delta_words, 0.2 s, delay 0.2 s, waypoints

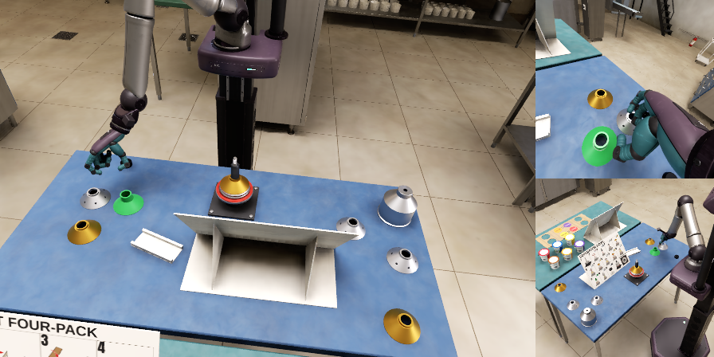R -427 778 815, 15 93 -34, -92 1 -38, 28, tips 16 17 107, 16 76 107, 6 43 74, -10 40 66, -21 39 60. Base. Camera 893, 5 68 73, 100 -7 0

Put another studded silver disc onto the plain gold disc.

R left 70 down 50 near 5 cw 5 open 1t500501500i501499500m500500500r500499499l501499498 B499500500
